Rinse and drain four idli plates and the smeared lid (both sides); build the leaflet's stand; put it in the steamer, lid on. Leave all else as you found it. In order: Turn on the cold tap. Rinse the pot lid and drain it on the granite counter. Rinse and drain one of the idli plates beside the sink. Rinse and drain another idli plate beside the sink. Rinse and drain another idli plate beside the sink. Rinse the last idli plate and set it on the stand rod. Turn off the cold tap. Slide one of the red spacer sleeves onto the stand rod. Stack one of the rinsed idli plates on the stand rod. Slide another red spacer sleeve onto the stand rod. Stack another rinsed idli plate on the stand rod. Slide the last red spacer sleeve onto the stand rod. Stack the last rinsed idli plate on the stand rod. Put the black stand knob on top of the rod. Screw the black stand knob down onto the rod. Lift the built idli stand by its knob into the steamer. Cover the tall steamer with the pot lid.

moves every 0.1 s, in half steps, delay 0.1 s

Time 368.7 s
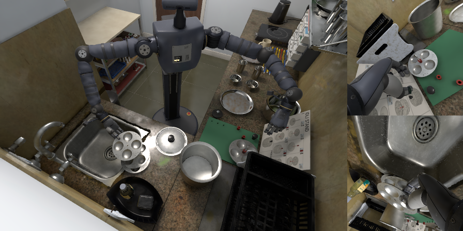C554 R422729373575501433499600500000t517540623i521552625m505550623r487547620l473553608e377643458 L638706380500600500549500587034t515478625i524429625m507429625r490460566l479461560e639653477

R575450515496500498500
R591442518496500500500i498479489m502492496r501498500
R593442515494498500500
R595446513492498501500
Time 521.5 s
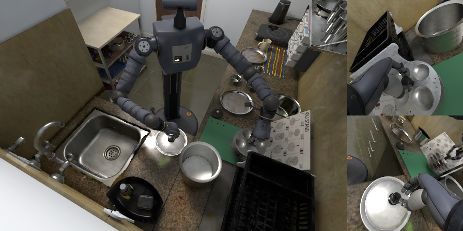C554 R499729383500600500596500527016t515532625i521562625m504562625r487562621l473564609e420695425 L609704361500600500530500595023t515474624i524439625m510434625r490457556l478458551e622676460

Lt507457479i497514494m495526486
L498500502
L498514502
L498526502t504459480m502524488
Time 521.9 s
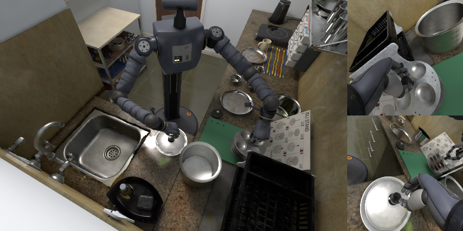C554 R499729383500600500596500527016t515532625i521562625m504562625r487562621l473564609e420695425 L609706361500600500530500595020t522472624i524438624m502436625r490457556l478458551e622677460

L498528502t499460480i497516494m503521489e500510506
L500526502e500508506
L500522502t494463481e498508504
L498518502e498508504
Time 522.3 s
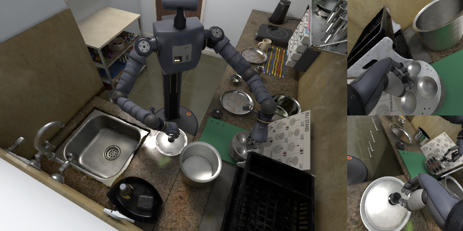C554 R499729383500600500596500527016t515532625i521562625m504562625r487562621l473564609e420695425 L609713361500600500530500595017t524469623i524438625m499437624r490457556l478458551e621679461

L498514502t493464482i497518493m507521489e498506502
L498506502e500502502
Lt492463481i497517493m504523487
L498498502i497512495m496525487
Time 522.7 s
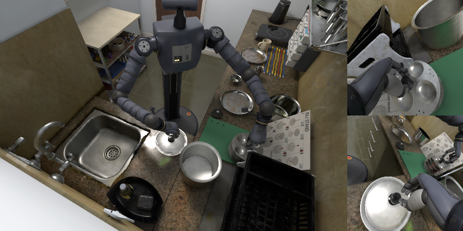C554 R499729383500600500596500527016t515532625i521562625m504562625r487562621l473564609e420695425 L609716361500600500530500595019t515472624i524442623m509434625r490457556l478458551e621680462

Lt500460480i498508497
Lt505458479i499503500m502532484
L500502502t504461483m502528487
Lt501482494i500501499m501514495
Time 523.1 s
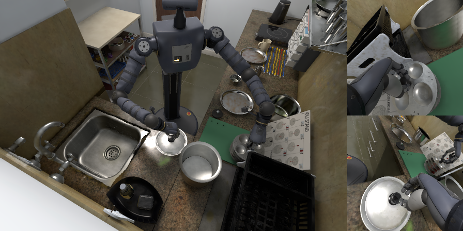C554 R499729383500600500596500527016t515532625i521562625m504562625r487562621l473564609e420695425 L609716361500600499530501595015t512470623i522448622m505432625r490457556l478458551e621680462

Lt499501500i500500499m498500500
L498502500502500500500t499502500i500499499m497499500
Lt499503500i500497500m499498500
Lt500503499i500496500m499497499
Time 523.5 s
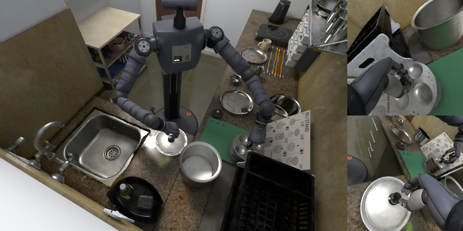C554 R499729383500600500596500527016t515532625i521562625m504562625r487562621l473564609e420695425 L608716361500600500530500595020t512473624i523447621m503430626r490457556l478458551e621680462

Lt501510500i501485503m500491500r500501502l500501501
Lt502511500i501481503m502489499r500502506l501502505
Lt502508501i501483503m503493500r500501504l500502504
Lt502503501i500490502m503500500r500503504l501502504
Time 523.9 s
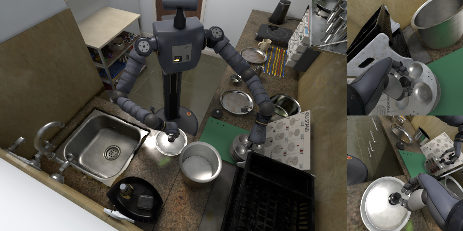C554 R499729383500600500596500527016t515532625i521562625m504562625r487562621l473564609e420695425 L609716361500600500530500595044t513483624i524428624m504420625r490458560l478460554e621680462

Li500495501r500502504l501501505
hold
hold
Li500499500r500500502
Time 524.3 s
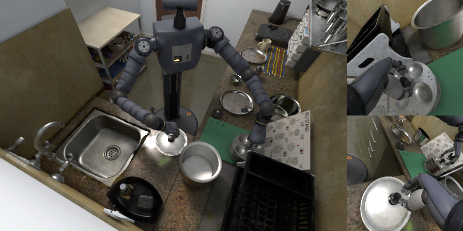C554 R499729383500600500596500527016t515532625i521562625m504562625r487562621l473564609e420695425 L608716361500600500530500595046t514484625i524423625m506422625r490460564l479461559e621680462

hold
Lr500499501
Lr500499501
L502500500
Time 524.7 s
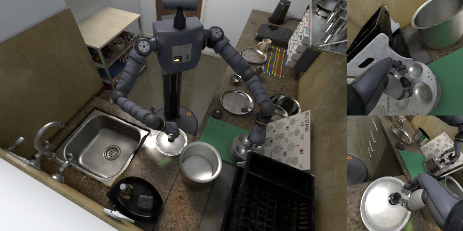C554 R499729383500600500596500527016t515532625i521562625m504562625r487562621l473564609e420695425 L608716361500600500530500595046t514484625i524423625m506422625r490460566l479461559e621680462

L502502500
hold
hold
hold
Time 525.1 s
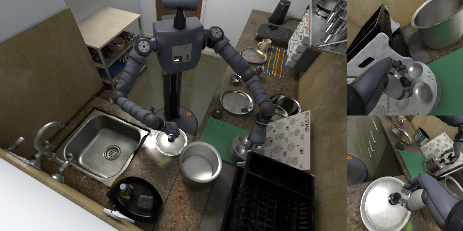C554 R499729383500600500596500527016t515532625i521562625m504562625r487562621l473564609e420695425 L609716361500600500530500595046t514484625i524423625m506422625r490460566l479461559e621680462

L506500498
R500500502 L512502495
L514502495
L514502495
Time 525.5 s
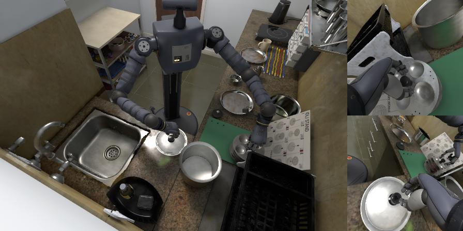C554 R499729383500600500596500527016t515532625i521562625m504562625r487562621l473564609e420695426 L611717360500600500530500595046t514484625i524423625m506422625r490460566l479461559e621680461

hold
hold
hold
L500500500t501494500i500505500m500505500
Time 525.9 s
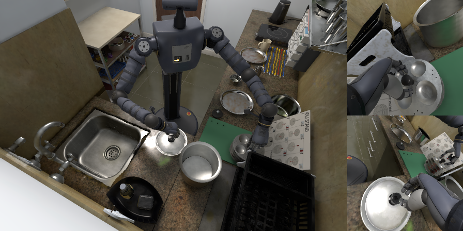C554 R499729383500600500596500527016t515532625i521562625m504562625r487562621l473564609e420695426 L612717360500600500530500595046t514484625i524423625m506422625r490460566l479461559e620679461

L500502500
Li500505500m500505500
Lt500495500i500505500m500505500
Lt500495500i500505500m501505500
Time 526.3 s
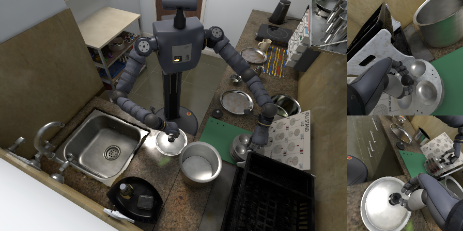C554 R499729383500600500596500527016t515532625i521562625m504562625r487562621l473564609e420695426 L612717360500600500530500595034t515478625i524429625m506428625r490460566l479461559e620680461

Lt500495500i500505500m501505500
Lt500500499i500505500m500505500
Lt500498499i500501500m500501499
Lt501487497i499505499m499505498r500500499l500500499
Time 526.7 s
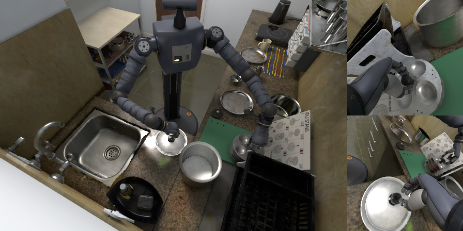C554 R499729383500600500596500527016t515532625i521562625m504562625r487562621l473564609e420695426 L612717360500600500530500595029t515477624i524433626m506432626r490460566l479461559e620680460

Lt502475493i499509497m500510496r500500497l500500497
Lt503468489i498513496m499513495l501500497
Li498514496r500500497
L500498498m499514495r500500497l501499497
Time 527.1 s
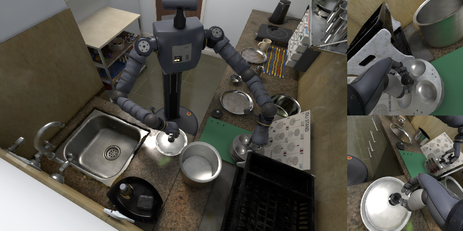C554 R499729383500600500596500527016t515532625i521562625m504562625r487562621l473564609e420695426 L612717360500600500530500595026t515474624i524433625m506433625r490460563l479461557e620680461

L500490498
L500482498r500500497
L500468498i498515495r500500497l500500498
L500456500
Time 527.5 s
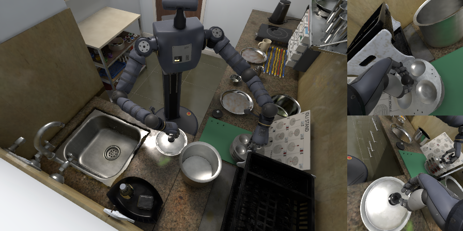C554 R499729383500600500596500527016t515532625i521562625m504562625r487562621l473564609e420695426 L612716360500600501530499595025t515473624i524433626m505433625r490460560l479460554e621679460

L498450502
L498450504t503471490m500514494r500499498l500499498
L498464502
hold
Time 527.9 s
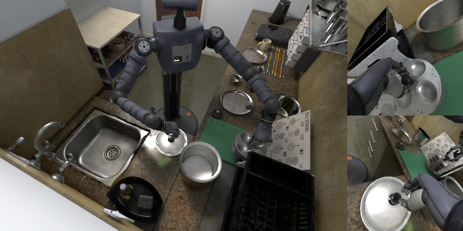C554 R499729383500600500596500527016t515532625i521562625m504562625r487562621l473564609e420695425 L612707360500600500530500595025t515473624i524433625m505433625r491459557l479459551e622676459

Lr499499499l500499499
hold
R498498502
Lr500498499
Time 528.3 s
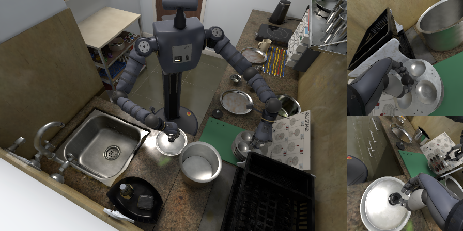C554 R499729383500600500596500527016t515532625i521562625m504562625r487562621l473564609e420695425 L612707360500600500530500595025t515473624i524433625m505433625r490458556l478458551e621676459

L498492504
L498492504
hold
L498492502
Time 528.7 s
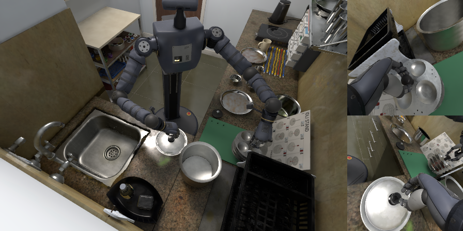C554 R499729383500600500596500527016t515532625i521562625m504562625r487562621l473564609e420695425 L612707360500600500530500595025t515473624i524433625m505433625r490457556l478458550e622676460

hold
hold
Rt500498500i500502500m500502500r500503500l500503500 L496472502
Rt500489500i500511500m500510500r500511500l500511500 L492452505502500502500
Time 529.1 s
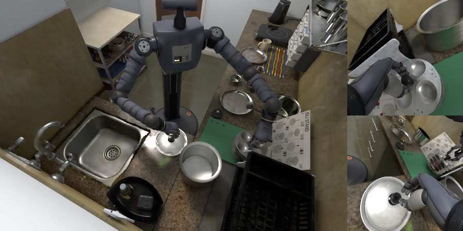C554 R499729383500600500596500527016t515531625i521563625m504563625r487563621l473565609e420695425 L611706360500600500530500595025t515473624i524433625m505433625r490457556l478458550e622675459

Rt500481500i500519500m500516500r501515500l499517501 L473430510508500503500
Rt500480500i500519500m500517500r500519500l500519500 L451420516515502507500
Rm500513500r500513500 L435412515519502507500
R498502502 L429412513519502507500
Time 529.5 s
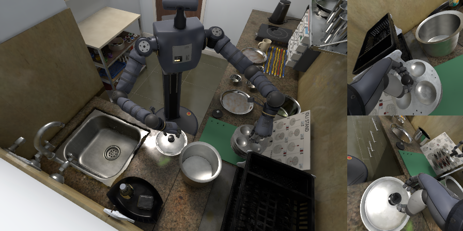C554 R499729383500600500596500527056t515511625i521583625m504581626r487583622l472586609e420695425 L603691363496599509531492595025t515473624i524433625m505433625r490457556l478458550e620668454

R498516502 L424414507519500507500
R498530502 L422420502519500507500
R498536502 L417428490514498505500
R500536502 L414436480510498503500e444442452
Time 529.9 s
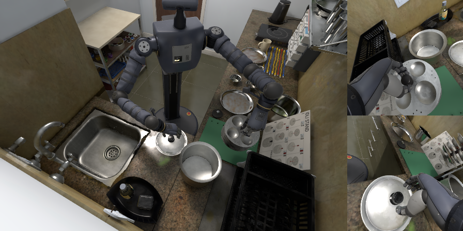C554 R499734383500600501596500527060t515509625i521584625m504584625r487585621l473587609e420697427 L586675363492597521531482593025t515474624i524433625m505433625r490457556l478458550e611658445

R500534502 L410444468506496502500
R498532502 L409452460502494500500t502471490
R498530500 L410462452498492498500
R498528500 L412468446492492497500
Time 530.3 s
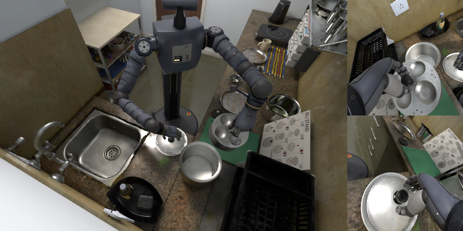C554 R499741383500600500596500527060t515509625i521584625m504584625r487585621l473587609e421699428 L567666354491597523527480594025t514474624i524433625m505433625r490457556l478458550e596648436

R500518502 L412478444487490493500
L410486444483490491500
L410496446479492491500e429468485
L416508450477492492500e441472492
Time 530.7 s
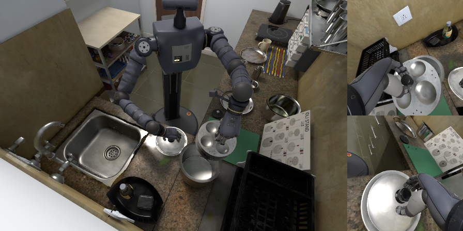C554 R499744383500600500596500527060t515509625i521584625m504584625r487585621l473587609e422700429 L548664342495599512521489597025t514474624i524433625m505433625r490457556l478458550e579641431

L433518459479492491500e453480493
L450522469483496493500e466490496
L475522484490498497500e488498499
L494522496e502508500
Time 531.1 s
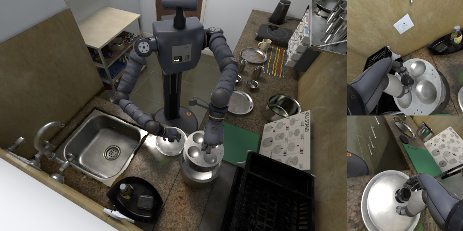C554 R499744383500600500596500527060t515509625i521584625m504584625r487585621l473587609e422700429 L537670334500600501517499599025t514474624i524433625m505433625r490457556l478458550e572638430

L502510502e506504500
L502500504
hold
hold
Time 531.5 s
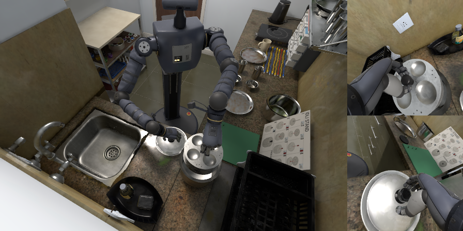C554 R499744383500600500596500527060t515509625i521584625m504584625r487585621l473587609e422700429 L537672334499600500516500599025t514474624i524433625m505433625r490457556l478458550e573639430

hold
hold
hold
hold
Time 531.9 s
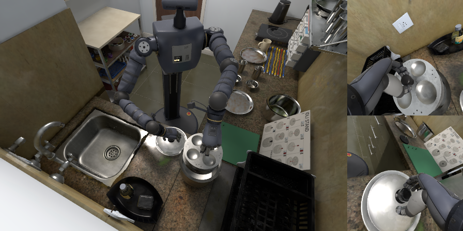C554 R499744383500600500596500527060t515509625i521584625m504584625r487585621l473587609e422700429 L537672334499600500516500599025t514474624i524433625m505433625r490457556l478458550e573639430

hold
hold
hold
hold
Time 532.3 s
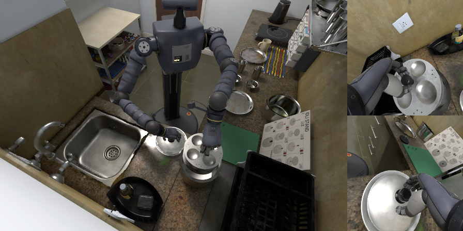C554 R499744383500600500596500527060t515509625i521584625m504584625r487585621l473587609e422700429 L537672334499600500516500599025t514474624i524433625m505433625r490457556l478458550e573639430

hold
hold
hold
hold
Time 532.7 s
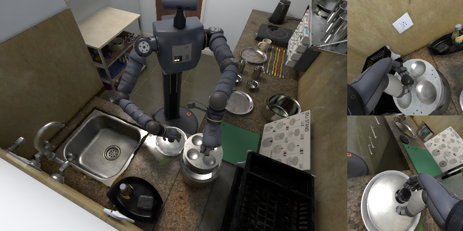C554 R499744383500600500596500527060t515509625i521584625m504584625r487585621l473587609e422700429 L537672334499600500516500599025t514474624i524433625m505433625r490457556l478458550e573639430

hold
Rt500506500i500495500m500495500r500495500l500495500 L504500502
L506508500
Rt500506500i500495500m500495500r500495500l500495500 L508512499i498516495m501513495e504500500
